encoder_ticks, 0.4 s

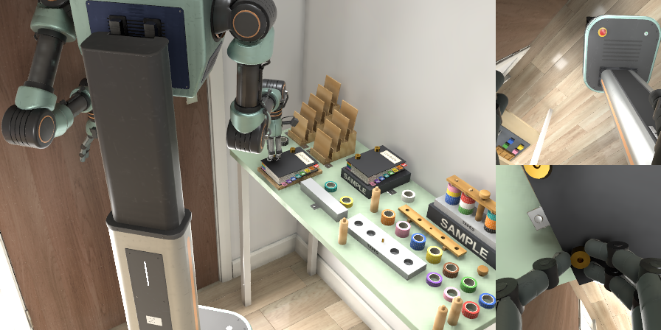R joints -4 -3 92 -3 -88 154, 387 -217 61, -1 0 -100, -90 -44 1, 11, tips 0 -15 145, 12 14 146, -12 12 146. L joints -53 1 136 0 -83 90, 139 243 138, -1 1 -100, -2 -100 -1, 126, tips 0 75 145, 12 -74 147, -12 -74 147. Torso joints 911. Base. Camera -1226 -571 1206, 78 21 -58, 25 -97 -2
1998,2009,3095,2010,1046,3795,11,0,-15,145,12,14,146,-12,12,146,1444,2063,3591,2051,1105,3070,126,0,75,145,12,-74,147,-12,-74,147,911,0,0,2048

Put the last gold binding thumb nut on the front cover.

1994,2004,3098,2004,1049,3216,14,0,-16,145,12,15,146,-12,14,146,1444,2063,3591,2051,1105,3070,126,0,75,145,12,-74,147,-12,-74,147,911,0,0,2048
